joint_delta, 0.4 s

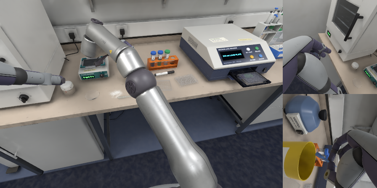R joints -22 60 28 96 -90 -159, 661 -235 159, -22 -76 -61, 92 -36 12, 0, tips 18 41 113, 23 56 113, 6 31 80, -11 28 70. L joints -83 -3 110 -55 107 164, 286 100 389, 67 -28 -68, -31 -95 9, 106, tips 17 12 136, 28 -115 137, 6 -116 138, -18 -116 134. Camera 45 -30 546, 65 -26 -72, -37 -93 0

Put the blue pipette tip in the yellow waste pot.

R502498540487509525501t500504496i500496498m500500500r500500500
